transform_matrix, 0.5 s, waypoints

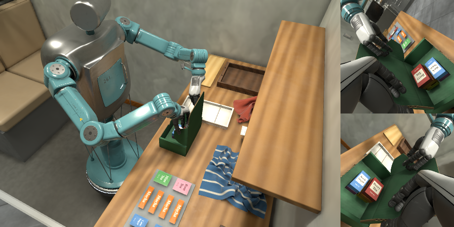R 570 -102 179, 22 -3 -98, 15 99 0, 26, tips 15 10 124, 21 50 126, 4 52 125. L 570 61 179, 22 4 -98, -17 99 0, 27, tips 14 -10 124, 21 -51 126, 5 -53 125. Base. Camera 817 -763 965, -30 64 -71, 90 43 0
right matrix: -0.965 0.147 0.219 0.570 0.144 0.989 -0.032 -0.102 -0.221 0.001 -0.975 0.179; gripper: 0.026; thumb: 0.015 0.010 0.124; index: 0.021 0.050 0.126; middle: 0.004 0.052 0.125
left matrix: -0.962 -0.166 0.218 0.570 -0.162 0.986 0.036 0.061 -0.221 -0.001 -0.975 0.179; gripper: 0.027; thumb: 0.014 -0.010 0.124; index: 0.021 -0.051 0.126; middle: 0.005 -0.053 0.125
base: 0.000 0.000 0.000

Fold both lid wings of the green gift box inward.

right matrix: -0.969 0.134 0.210 0.571 0.131 0.991 -0.028 -0.100 -0.212 0.000 -0.977 0.179; gripper: 0.000; thumb: 0.016 0.036 0.121; index: 0.020 0.038 0.120; middle: 0.004 0.045 0.123
left matrix: -0.966 -0.149 0.211 0.570 -0.146 0.989 0.029 0.059 -0.213 -0.003 -0.977 0.178; gripper: 0.000; thumb: 0.017 -0.036 0.121; index: 0.019 -0.037 0.120; middle: 0.004 -0.046 0.122
